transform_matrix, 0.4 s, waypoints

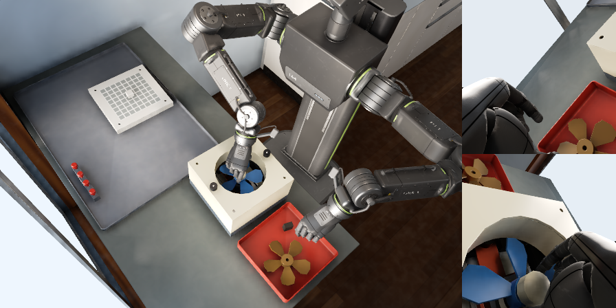R 478 61 117, -1 -1 -100, 88 48 -2, 27, tips 13 12 105, 13 66 105, 6 37 58, -8 33 51, -18 33 46. L 503 328 207, 0 0 -100, -97 25 0, 24, tips 12 -14 104, 12 -65 105, 6 -37 62, -8 -34 55, -18 -33 50. Base. Camera 920 417 1138, -39 -36 -85, -73 68 5
right matrix: -0.480 0.877 -0.015 0.478 0.877 0.480 -0.015 0.061 -0.006 -0.020 -1.000 0.117; gripper: 0.027; thumb: 0.013 0.012 0.105; index: 0.013 0.066 0.105; middle: 0.006 0.037 0.058; ring: -0.008 0.033 0.051; little: -0.018 0.033 0.046
left matrix: -0.254 -0.967 0.004 0.503 -0.967 0.254 -0.001 0.328 0.000 -0.004 -1.000 0.207; gripper: 0.024; thumb: 0.012 -0.014 0.104; index: 0.012 -0.065 0.105; middle: 0.006 -0.037 0.062; ring: -0.008 -0.034 0.055; little: -0.018 -0.033 0.050
base: 0.000 0.000 0.000

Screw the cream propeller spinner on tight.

right matrix: -0.986 0.165 -0.006 0.479 0.165 0.986 -0.010 0.061 0.005 -0.011 -1.000 0.117; gripper: 0.026; middle: 0.005 0.037 0.062; ring: -0.008 0.033 0.054; little: -0.018 0.033 0.047
left matrix: -0.254 -0.967 0.003 0.503 -0.967 0.254 0.000 0.329 -0.001 -0.003 -1.000 0.207; gripper: 0.025; thumb: 0.013 -0.014 0.104; little: -0.017 -0.033 0.050
